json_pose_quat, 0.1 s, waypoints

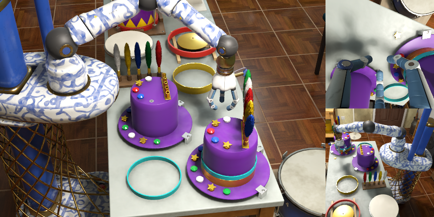R 619 71 133, -1 0 -100, 11 -99 0, 40, tips 0 -28 147, 24 14 147, -24 14 146. Base. Camera 685 -1323 1260, -16 75 -64, 98 19 -2
{"arm": {"position": [0.619, 0.071, 0.133], "rotation": [0.001, -0.999, -0.053, 0.005], "gripper": 0.040, "thumb": [0.000, -0.028, 0.147], "index": [0.024, 0.014, 0.147], "middle": [-0.024, 0.014, 0.146]}, "base": [0.000, 0.000, 0.000]}

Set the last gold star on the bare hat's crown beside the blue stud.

{"arm": {"position": [0.636, 0.065, 0.122], "rotation": [0.001, -1.000, -0.003, 0.000], "gripper": 0.039}, "base": [0.000, 0.000, -0.001]}
